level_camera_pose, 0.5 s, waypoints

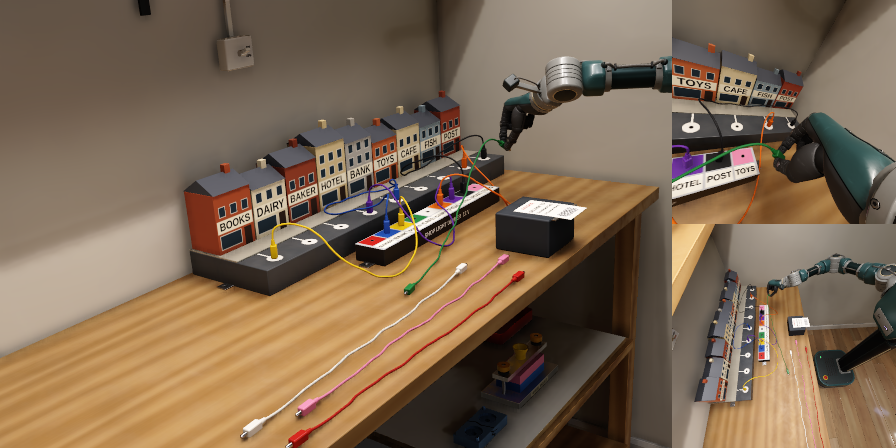R 347 408 1680, -28 94 22, -18 -27 94, 0, tips 15 37 125, 16 58 126, 7 45 62, -10 43 56, -22 42 51. Base. Camera 550, -3 32 95, 100 8 0
R587602670472594522482473594000t500500500i500500500m500500500r500500500l500500500 B500500500

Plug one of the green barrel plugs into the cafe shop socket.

R572600678444579526514478597000t502515495i503484494l501500501
